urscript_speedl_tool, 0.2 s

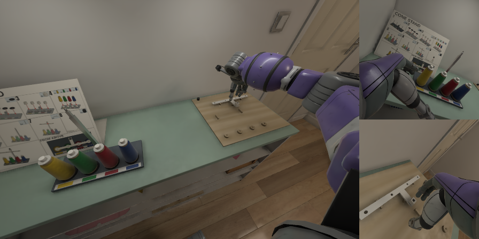R 304 382 551, 3 100 -5, 79 0 61, 52, tips 15 13 124, 24 80 125, 7 81 126, -10 40 66. L -439 315 -26, 68 50 54, 63 0 -78, 96, tips 15 12 123, 21 -106 124, 4 -106 125, -13 -107 122. Base. Head -29 46. Camera 490, 0 72 70, 100 0 0

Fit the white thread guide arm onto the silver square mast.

speedl(in_tool([-0.017, 0.121, 0.054, 0.06, 0.13, 0.71]), a=5) # right
rq_move(117) # right
set_thumb([0.000, 0.000, 0.000]) # right
set_index([0.000, 0.000, 0.000]) # right
set_middle([0.000, 0.000, 0.000]) # right
set_ring([0.000, 0.000, 0.000]) # right
speedl(in_tool([0.000, 0.000, 0.000, 0.00, 0.00, 0.00]), a=5) # left
rq_move(0) # left
set_thumb([0.000, 0.000, 0.000]) # left
set_index([0.000, 0.000, 0.000]) # left
set_middle([0.000, 0.000, 0.000]) # left
set_ring([0.000, 0.000, 0.000]) # left
set_base([0.000, 0.000, 0.00])
set_head([0.00, 0.00])
